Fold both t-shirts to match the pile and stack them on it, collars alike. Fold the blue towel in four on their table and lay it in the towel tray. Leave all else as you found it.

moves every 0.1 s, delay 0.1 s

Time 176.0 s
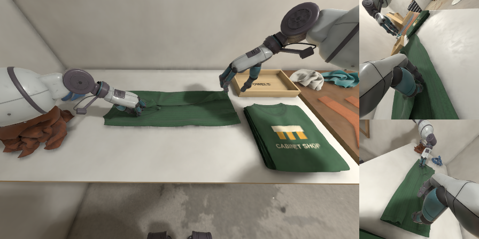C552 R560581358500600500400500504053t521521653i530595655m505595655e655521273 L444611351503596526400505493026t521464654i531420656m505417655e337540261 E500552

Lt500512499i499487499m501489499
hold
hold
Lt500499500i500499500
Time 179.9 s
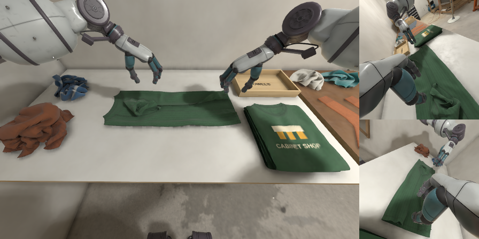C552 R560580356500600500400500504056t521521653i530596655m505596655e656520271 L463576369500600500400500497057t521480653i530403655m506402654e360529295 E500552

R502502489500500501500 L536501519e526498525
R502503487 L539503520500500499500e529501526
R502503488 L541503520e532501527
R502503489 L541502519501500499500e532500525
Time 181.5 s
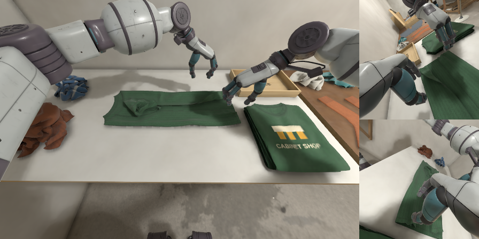C552 R562588345498600500400498504056t521520653i530596655m505597655e661524262 L531584390502600499400502497056t521480653i530404655m506404654e416532328 E500552

R501510500 L545516503e537507507
R500513500 L542518503e537509506
R500514500 L538520502e535510505
R500516500 L533522501e530512503
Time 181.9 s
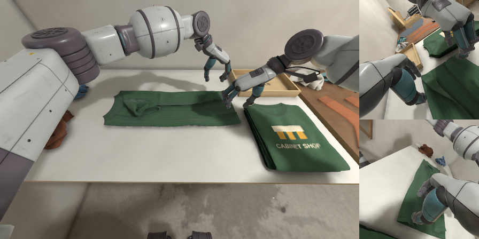C552 R563593345498600500400498504056t521520653i530596655m505597655e661526262 L549591392502600499400502497056t521480653i530404655m506404654e432535331 E500552

R500518500 L526523501e523512501
R500520500 L519523501e517512500
R500521500 L512523500e512511500
R500520500 L508521500
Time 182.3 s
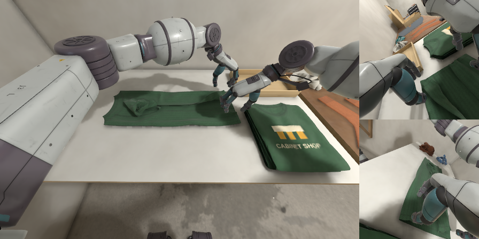C552 R563599345498600500400498504056t521520653i530596655m505597655e660527263 L558599392502600500400502497056t521480653i530404655m506404654e440539331 E500552

R499515500 L505515500
R500510500 L503510500
R500505500 L501504500
hold
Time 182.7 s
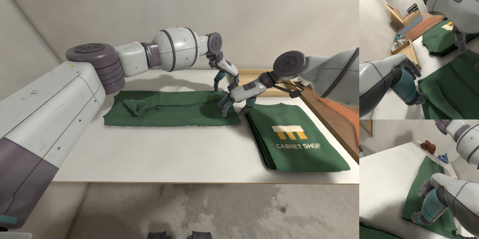C552 R563606345498600500400498504056t521520653i530596655m505597655e660530264 L561606392502600500400502497056t521480653i530404655m506404654e443543331 E500552

hold
R499502499 L498502499
R499505498 L496505498
R499508498 L495508497
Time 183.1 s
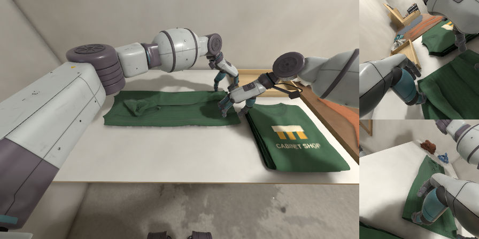C552 R562607345498600500400498504056t521520653i530596655m505597655e660530264 L561607392502600500400502497056t521480653i530404655m506404654e442543331 E500552

R498509498 L495508497
R498509497 L495508497
R498507497 L496506498
R499504498 L498504498
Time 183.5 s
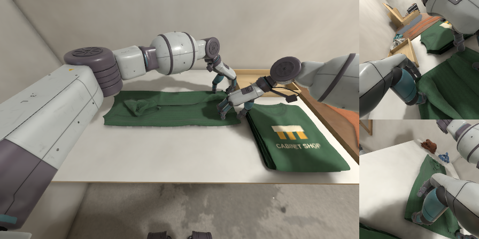C552 R562611344498600500400498504056t521520653i530596655m505597655e660531264 L559610391502600500400502497056t521480653i530404655m506404654e439545331 E500552

hold
hold
hold
R500502500 L500502500
R500505500 L500504500
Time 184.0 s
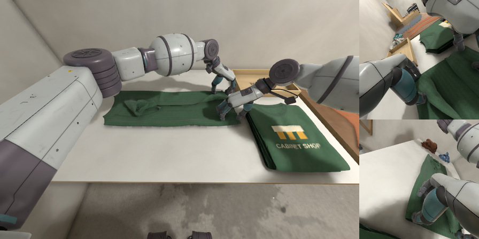C552 R562611343498600500400498504056t521520653i530596655m505597655e660531264 L558611390502600500400502497056t521480653i530404655m506404654e439545331 E500552

R500507501 L500506500
R500507501 L500507501
R500507500e499499502 L500507501
R501507500 L500506500
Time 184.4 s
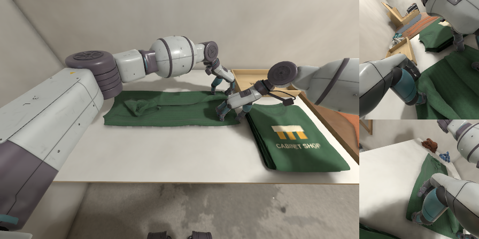C552 R561613344498600500400498504056t521520653i530596655m505596654e660532265 L558613391502600500400502497056t521480653i530404655m506404654e440547331 E500552

R501507500
L500506501
Ri500501500
Rm501500500
Rt500501500i500499500m501498500 Lt501499500i500501500m500501500
R500507501t500504500i500495500m500495500 Lt501495500i500505500m500505500
L499505501
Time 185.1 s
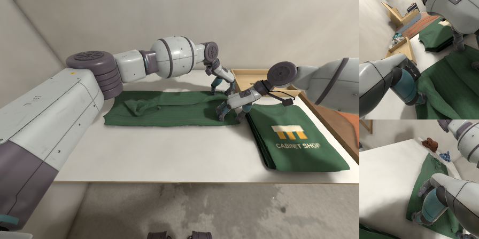C552 R562614344498600500400498504055t521520653i530595655m506596654e660531265 L558613391502600500400502497056t521480653i530404655m506404654e440547331 E500552

R499507500t500505500i500495500m500495500 L498505501i500505500m500505500e496500499
R498507500i500495500m500495500 L497506501t501496500i500505500m500505500e497500500
R498507500t501500500i500495500m500495500 L497506501t501496500i500505500m500505500e496501499
R498507500i500495500m500495500 L497506501t500496500i500505500m500505500e496503499
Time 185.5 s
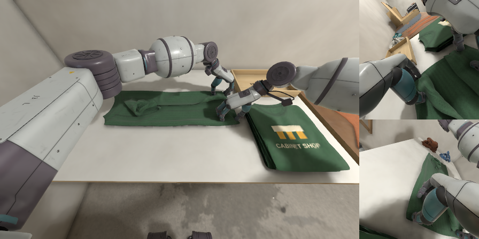C552 R561614344499600500400499504049t521521653i530590655m506590654e659531266 L558613391502600500400502497046t521477653i529410655m506411654e439546331 E500552

R498507500t501500500i500495500m500495500 L497506501t500496500i500506500m500505500e496503499
R498507500i500495500m500495500 L497506501t500496500i500506500m500505500e496502499
R498507500i500495500m500495500 L496506501t501496500i501506500m500505500
R497507500i500495500m500495500 L496506501t501496500i501506500m500505500
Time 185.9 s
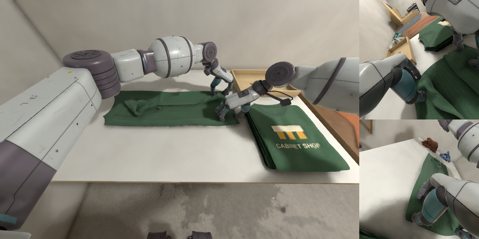C552 R560614344498600500400498504047t521518653i529585655m506584655e659531266 L557613391502600500400502497037t521473653i529415655m506417654e438546331 E500552

R497507500i500494500m500495500 L496506501t500496500i500506499m500505500
R497507501i500494500m500495500 L497506501t500496500i500507499m500505500
R498507500i500494500m500494500 L497506501t500496500m500505500
R498507500i500494500m500494500 L496506501t500496500i500504500m500505500
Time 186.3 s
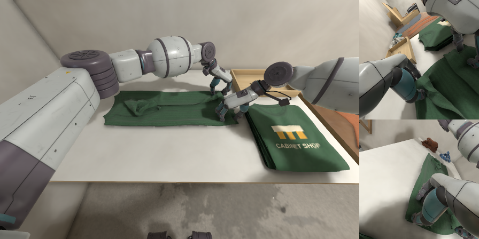C552 R558614344498600500400498504041t521517653i529579655m506579655e659531267 L555613391502600500400502497026t521469653i530422654m506423654e437546331 E500552

R498507500i500494500m500494500 L496506501t500496500i500504500m500505500
R497507500i500493499m500494499 L496506501t500496500i500504500m500505500
R498507501i500493499m500494499 L497506501t500496500i500505500m500505500
R498507501i500494500m500494500 L496506501t500496500i500505500m500505500
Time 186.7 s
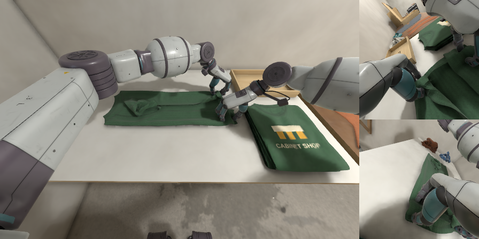C552 R557614344498600500400498504035t521518653i529572655m506572655e658531268 L554613391502600500400502497017t521464653i530425655m506428654e435546331 E500552

R498507500i500495500m500495500 L496506501t500496501i500506500m500505500
R497507500i500495500m500495500 L496506501t500496501i500507500m500505500
Ri500494500m500494500 L496506501t500495500i500502499m500506499
R499507500i501495500m500495500 Lt501492500m500502499
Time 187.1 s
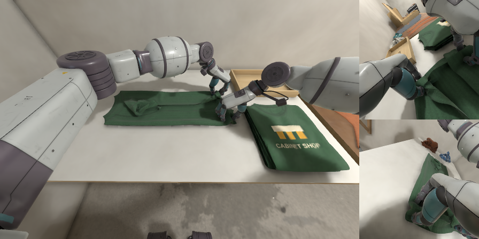C552 R556614344498600500400498504028t521517653i529566655m506566655e658531269 L553613390503600500400503497011t521462654i530429656m506432656e434546331 E500552

Rt501511500i500496499m500498499 L497507501t502486496i499512496m500506497
Rt502526497i500489495m501494497 Lt503474491i499521493m500509495
Rt503539492i499481491m501490495 Lt505463484i499529489m501514493
Rt504540489i499479490m501488495 Lt505465485
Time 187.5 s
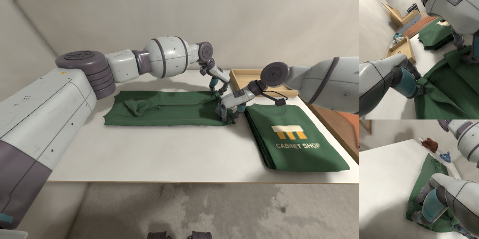C552 R556614344499600500400499504010t521529653i530558653m506560653e658531269 L553613390503600500400503497005t521458653i530431655m505433655e434546331 E500552

Rt504533489i499480490m501490495
Rt504533489 Lt505465485m500513494
Rt504534489 Li501526488m500514493
R500505501m498492496 L498505502t505464485
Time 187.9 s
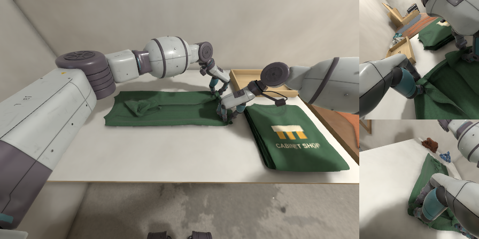C552 R556614344498600500400498504004t521533652i529557653m509557652e658531269 L553613390503600500400503497004t520457653i528432655m505434655e434546331 E500552

R500502501t504535489 L498502502500500500500
R498496501t504535488i499481490 L496496502t506464485
R496489500t504535488 L495489501
R495483500t504535488 L494483501e493488500
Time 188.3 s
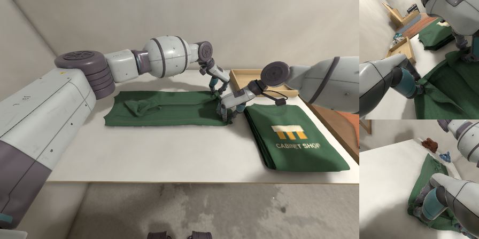C552 R555612343498600500400498504003t521534653i529558653m506557653e658531268 L552612390503600500400503497003t520457653i528433655m505434655e432545330 E500552

R494480499500500500500 L493480500500500499500e491488500
R492480499500500499500 L491480500500500498500
R490482500500500498500e496488507 L489482500
R488482501500500497500 L488482501499500498500
